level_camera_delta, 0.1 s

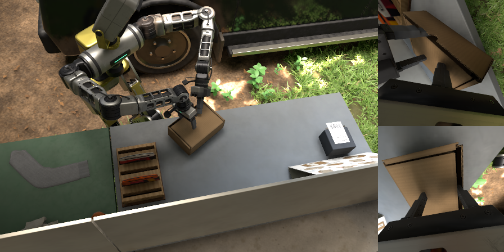R 60 1288 763, 20 98 -9, -70 21 69, 73. L 114 1278 820, -4 66 -75, 58 62 52, 0. Base. Camera 2146, 4 87 50, 100 -5 0

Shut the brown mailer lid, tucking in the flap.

R501500502512499510499 L501517503505500500500 B500500500
